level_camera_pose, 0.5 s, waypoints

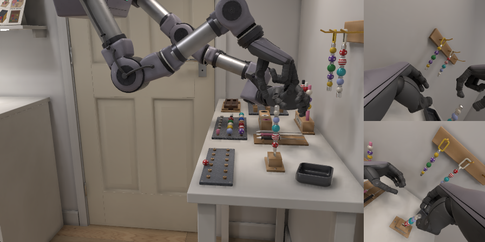R 224 150 826, 0 100 0, 99 0 -17, 24, tips 15 27 125, 22 67 126, 5 66 125, -11 40 66, -27 37 60. L 296 196 917, -17 19 -97, -93 29 22, 21, tips 15 -29 125, 22 -65 126, 5 -65 125, -12 -65 122, -32 -65 109. Base. Camera 338, -1 25 97, 100 2 0
R556537456500600500599500483024t500500500i500500500m500500500r500500500l500500500 L574549479483519403407529522021t500500500i500500500m500500500r500500500l500500500 B500500500

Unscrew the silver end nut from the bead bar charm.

R557543455500600500599499483020t500504499i500497500m500499500r500500501l500501500 L574549479483519403407529522020t500499500
